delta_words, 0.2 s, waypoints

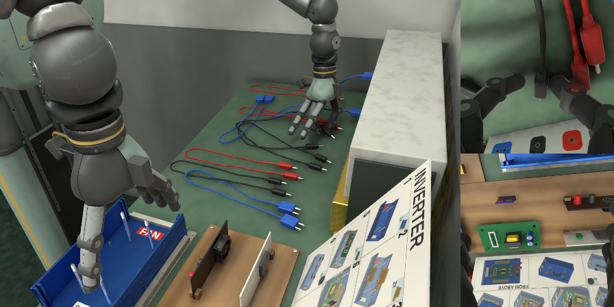R -158 352 338, 0 100 0, 42 0 91, 126, tips 0 -75 145, 23 74 147, 0 74 147, -23 74 147. L 226 545 887, 3 98 -19, 84 8 54, 23, tips 0 21 145, 23 -103 129, 0 -19 147, -23 -103 129. Base. Camera 567, -4 57 82, 100 7 0

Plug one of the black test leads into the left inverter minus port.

R right 0 tipaway 0 L up 1 tipaway 1 cw 1 tipleft 1 open 1t500501501i500501500m500500500r500500500 B500500500
